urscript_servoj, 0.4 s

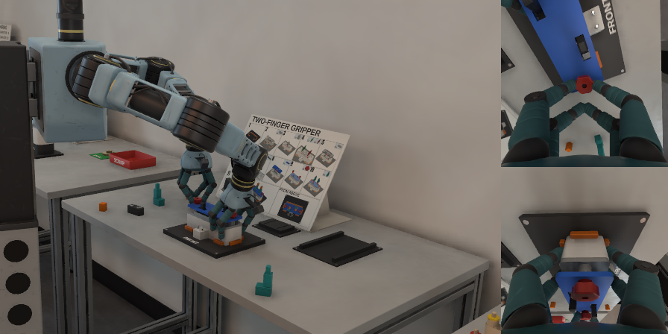R joints 70 58 -98 104 -88 59 23, 407 -190 869, -10 33 -94, -95 -30 0, 52, tips 18 -33 131, 19 35 131, -19 35 131, -19 -33 131. L joints 83 8 -105 97 -99 75 -94, 368 -45 916, 0 0 -100, -100 8 0, 18, tips 18 17 130, 19 -18 131, -19 -5 126, -19 5 126. Torso joints 769. Base. Camera -195 -1597 1422, 41 88 -25, 91 -42 4
servoj([1.2179, 1.0199, -1.7174, 1.8104, -1.5316, 1.0240, 0.4047]) # right
rq_move(137) # right
set_thumb([0.018, -0.033, 0.131]) # right
set_index([0.019, 0.035, 0.131]) # right
set_middle([-0.019, 0.035, 0.131]) # right
set_ring([-0.019, -0.033, 0.131]) # right
servoj([1.4550, 0.1453, -1.8381, 1.6928, -1.7228, 1.3067, -1.6407]) # left
rq_move(213) # left
set_thumb([0.018, 0.017, 0.130]) # left
set_index([0.019, -0.018, 0.131]) # left
set_middle([-0.019, -0.005, 0.126]) # left
set_ring([-0.019, 0.005, 0.126]) # left
set_torso([0.769])
set_base([0.000, 0.000, 0.0000])

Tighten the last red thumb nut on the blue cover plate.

servoj([1.2184, 1.0208, -1.7168, 1.8113, -1.5313, 1.0240, 0.4019]) # right
rq_move(172) # right
set_thumb([0.018, -0.014, 0.127]) # right
set_index([0.021, 0.003, 0.122]) # right
set_middle([-0.017, 0.004, 0.122]) # right
set_ring([-0.017, -0.003, 0.122]) # right
servoj([1.4670, 0.1383, -1.8482, 1.6699, -1.7119, 1.2905, -2.0141]) # left
rq_move(247) # left
set_thumb([0.018, -0.014, 0.113]) # left
set_index([0.019, 0.025, 0.100]) # left
set_middle([-0.019, 0.025, 0.103]) # left
set_ring([-0.019, -0.024, 0.104]) # left
set_base([0.000, 0.000, -0.0002])
